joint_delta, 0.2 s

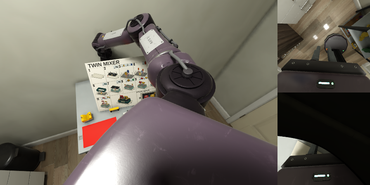R joints 85 53 -119 55 -54 13 113, 552 -503 47, 10 -3 -99, -24 -97 0, 38. L joints 119 77 -124 132 -82 1 -36, 341 301 192, 0 0 -100, 1 -100 0, 24. Torso joints 837. Base. Head -63 55. Camera 89 -65 687, 26 -51 -82, -89 -46 0

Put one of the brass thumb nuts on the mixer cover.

R497498500497503501499500 L500499500499500500500500 B500500500
